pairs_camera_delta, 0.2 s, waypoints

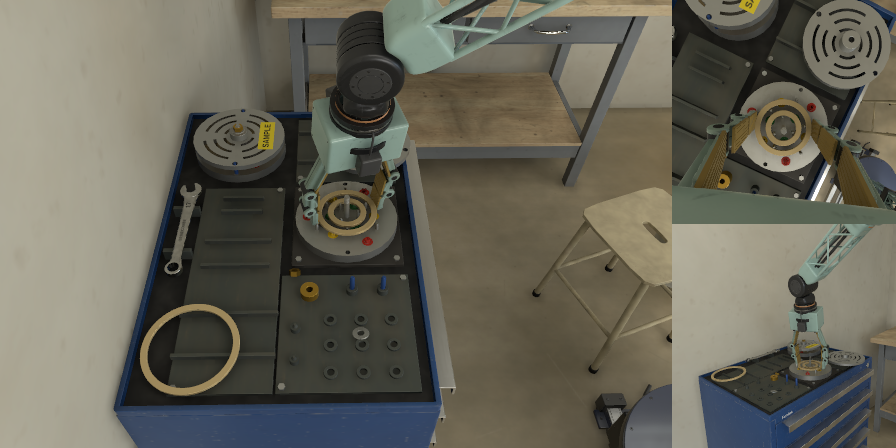R 17 -35 995, -7 50 86, 95 -24 22, 106. Camera 763, 0 -67 -74

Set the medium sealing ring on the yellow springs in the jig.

position x=+0 y=+0 z=+0 rotation rx=+0.0 ry=+0.3 rz=+0.4 grip=+10
